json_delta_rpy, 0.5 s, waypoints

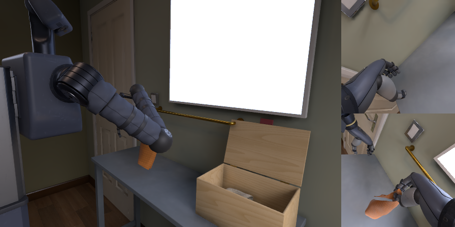R 504 -41 277, 7 2 -100, 93 37 7, 0, tips 16 43 123, 21 57 125, 4 56 125, -13 51 122, -27 53 110. L 580 240 153, 6 -2 -100, -94 34 -7, 51, tips 15 -14 124, 21 -80 126, 4 -80 126, -13 -80 121, -28 -82 109. Camera -224 -815 506, 77 62 -15, 63 -77 1

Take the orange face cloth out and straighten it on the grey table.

{"right": {"position": {"x": -0.1, "y": 0.4, "z": -0.1}, "thumb": {"thumb_x": 0.8, "thumb_y": 9.3, "thumb_z": -3.6}, "index": {"index_x": -0.9, "index_y": -8.3, "index_z": -3.0}, "middle": {"middle_x": 0.2, "middle_y": -2.5, "middle_z": -1.1}, "ring": {"ring_x": 0.0, "ring_y": -0.1, "ring_z": 0.0}, "little": {"little_x": -0.4, "little_y": 0.5, "little_z": 0.0}}, "left": {"position": {"x": 0.0, "y": -0.2, "z": 0.0}, "thumb": {"thumb_x": 0.1, "thumb_y": -0.3, "thumb_z": 0.0}, "index": {"index_x": -0.1, "index_y": 0.5, "index_z": 0.0}, "middle": {"middle_x": 0.0, "middle_y": -0.1, "middle_z": 0.0}, "ring": {"ring_x": 0.1, "ring_y": 0.6, "ring_z": 0.0}, "little": {"little_x": 0.1, "little_y": -0.2, "little_z": 0.0}}}
